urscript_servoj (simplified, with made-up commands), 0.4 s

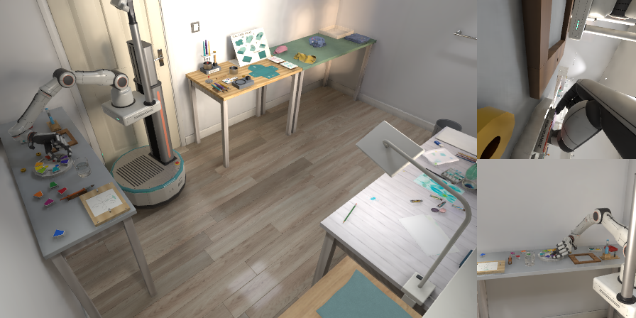R joints -1 62 65 -78 -128 19, 637 248 37, 11 90 -43, -99 14 6, 25, tips 21 34 176, 21 97 178, 9 64 89, -14 61 80, -31 60 73. Torso joints 508. Base. Camera 1028 1972 1196, -58 -51 -64, -66 75 0
servoj([-0.0110, 1.0846, 1.1293, -1.3635, -2.2415, 0.3252])
rq_move(208)
set_thumb([0.021, 0.034, 0.176])
set_index([0.021, 0.097, 0.178])
set_middle([0.009, 0.064, 0.089])
set_ring([-0.014, 0.061, 0.080])
set_little([-0.031, 0.060, 0.073])
set_torso([0.508])
set_base([0.000, 0.000, 0.0000])

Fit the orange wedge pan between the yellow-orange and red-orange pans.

servoj([-0.0131, 1.0454, 1.1481, -1.3489, -2.2377, 0.3496])
rq_move(167)
set_thumb([0.021, 0.018, 0.176])
set_index([0.021, 0.114, 0.178])
set_middle([0.009, 0.063, 0.097])
set_ring([-0.014, 0.059, 0.086])
set_little([-0.031, 0.058, 0.078])
